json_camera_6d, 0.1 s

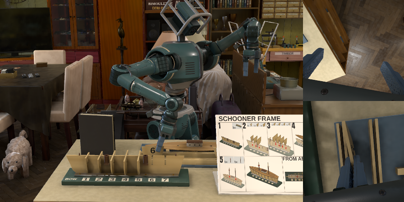R 29 205 1611, -32 92 22, -5 -25 97, 4. L 523 -152 1966, 2 97 25, 64 -20 74, 110. Base. Camera 667, -2 -97 -25
{"right": {"position": [0.029, 0.205, 1.611], "rotation": [-0.948, -0.294, -0.124, -0.049, -0.252, 0.967], "gripper": 0.004}, "left": {"position": [0.523, -0.152, 1.966], "rotation": [-0.765, -0.148, 0.627, 0.644, -0.199, 0.739], "gripper": 0.110}, "base": [0.000, 0.000, 0.000]}

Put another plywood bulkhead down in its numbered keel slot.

{"right": {"position": [0.029, 0.189, 1.607], "rotation": [-0.948, -0.294, -0.124, -0.049, -0.252, 0.967], "gripper": 0.000}, "left": {"position": [0.523, -0.152, 1.966], "rotation": [-0.765, -0.148, 0.627, 0.644, -0.199, 0.739], "gripper": 0.110}, "base": [0.000, 0.000, 0.000]}
